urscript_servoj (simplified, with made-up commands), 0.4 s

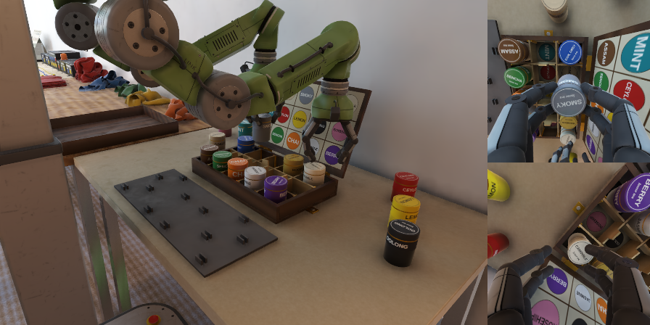R joints 7 -9 46 75 120 148 -20, 478 -247 890, 0 0 -100, -68 74 1, 50, tips 18 -33 146, 18 33 146, -18 32 147, -18 -33 146. L joints -31 4 43 71 106 164 -42, 460 -32 935, -1 1 -100, 100 1 -1, 33, tips 19 24 146, 18 -25 146, -18 -26 146, -18 25 146. Torso joints 750. Base. Camera -155 -707 1189, 58 71 -39, 78 -63 1
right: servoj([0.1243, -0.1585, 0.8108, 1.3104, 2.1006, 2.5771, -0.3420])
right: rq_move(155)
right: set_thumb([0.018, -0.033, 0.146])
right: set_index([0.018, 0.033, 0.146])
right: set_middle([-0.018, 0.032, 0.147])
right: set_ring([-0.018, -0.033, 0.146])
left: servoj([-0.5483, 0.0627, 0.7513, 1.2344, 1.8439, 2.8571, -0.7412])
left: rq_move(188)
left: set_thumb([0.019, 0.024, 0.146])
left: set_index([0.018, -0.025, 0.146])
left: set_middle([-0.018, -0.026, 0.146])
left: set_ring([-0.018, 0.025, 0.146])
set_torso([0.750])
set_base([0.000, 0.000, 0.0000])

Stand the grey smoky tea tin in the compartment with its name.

right: servoj([0.3648, -0.0167, 0.7242, 1.2412, 2.1318, 2.5353, -0.2367])
right: rq_move(154)
right: set_middle([-0.018, 0.033, 0.147])
left: servoj([-0.6492, 0.2584, 0.5120, 1.2630, 1.9440, 2.7492, -0.5313])
left: rq_move(218)
left: set_thumb([0.019, 0.015, 0.143])
left: set_index([0.018, -0.008, 0.141])
left: set_middle([-0.018, -0.010, 0.141])
left: set_ring([-0.018, 0.009, 0.141])
